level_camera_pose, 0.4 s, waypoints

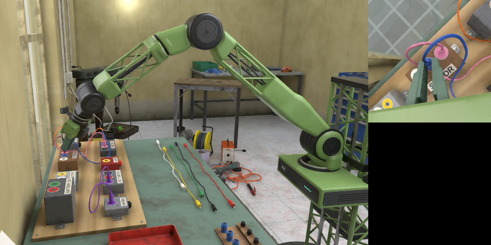R -444 449 1191, -49 86 12, 26 1 97, 10. Base. Camera 1374, 1 27 96, 100 -2 0
R389612548451586512526501597010 B500500500

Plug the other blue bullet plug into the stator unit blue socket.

R390612547451586512526501597000
